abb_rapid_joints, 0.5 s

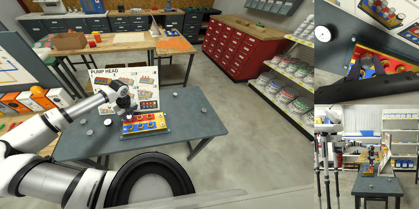R joints -80 97 93 126 86 84 97, 613 113 81, 1 0 -100, 59 -80 0, 33. Torso joints 670. Base. Head -7 50. Camera 247 -10 607, 64 -8 -76, -12 -99 0
MoveAbsJ [-79.8,96.9,92.7,126.2,86.4,83.7,97.4], vmax, fine, tool0;
g_MoveTo 33.3;
Set_torso [669.6];
Set_base [0.0,0.0,0.0];
Set_head [-7.1,49.6];

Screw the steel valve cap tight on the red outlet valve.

MoveAbsJ [-79.7,96.7,92.8,126.0,86.4,83.8,101.9], vmax, fine, tool0;
g_MoveTo 22.2;
Set_base [0.0,-0.1,0.0];
